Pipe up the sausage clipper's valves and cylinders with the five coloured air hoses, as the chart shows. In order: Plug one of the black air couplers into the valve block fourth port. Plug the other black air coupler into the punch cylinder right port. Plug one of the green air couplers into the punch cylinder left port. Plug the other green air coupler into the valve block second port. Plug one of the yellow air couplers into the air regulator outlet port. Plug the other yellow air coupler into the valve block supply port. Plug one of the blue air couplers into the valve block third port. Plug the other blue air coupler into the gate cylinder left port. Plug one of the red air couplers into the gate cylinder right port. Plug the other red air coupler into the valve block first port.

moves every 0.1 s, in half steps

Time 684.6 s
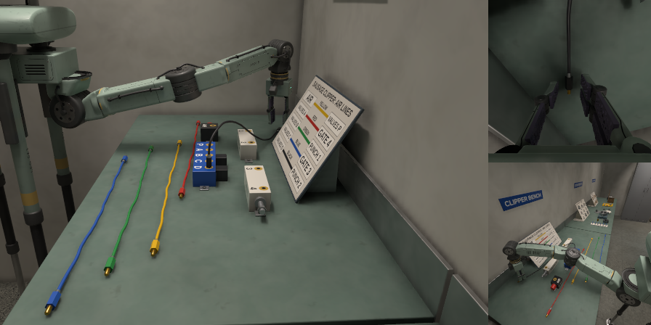C523 R535603600504600508407500536034e457563551

R501546497
R500538500
R500524500
R500512500
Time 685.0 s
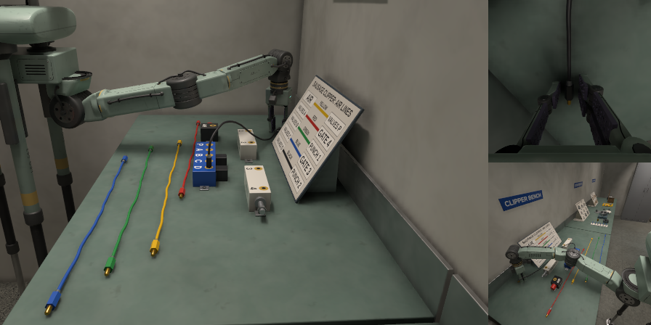C523 R535610600504600508407500536030e458567548

hold
hold
R500500500500500500470
hold
hold
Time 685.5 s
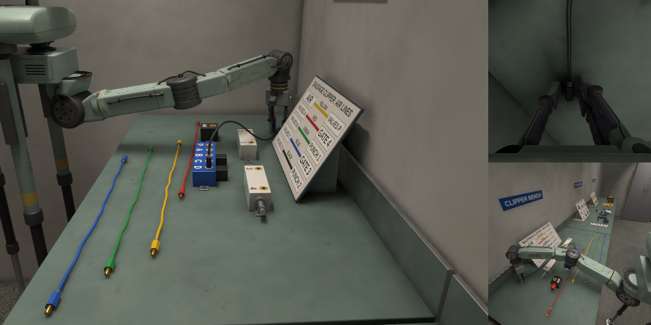C523 R536610600504600508407500536027e458567548

hold
hold
hold
hold
